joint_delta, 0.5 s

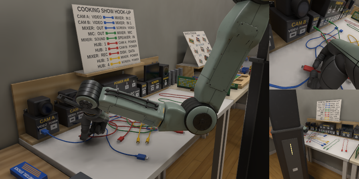R joints 18 14 95 -40 -104 104, 525 -288 13, 25 -15 -96, -62 -79 -3, 0, tips 23 42 129, 24 68 131, 8 52 84, -13 48 75. Torso joints 643. Base. Camera 624 500 426, -33 -90 -27, -94 35 -1

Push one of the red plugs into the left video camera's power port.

R500506506497487496500t503523486i505478484m500500493r500502494 B500500500
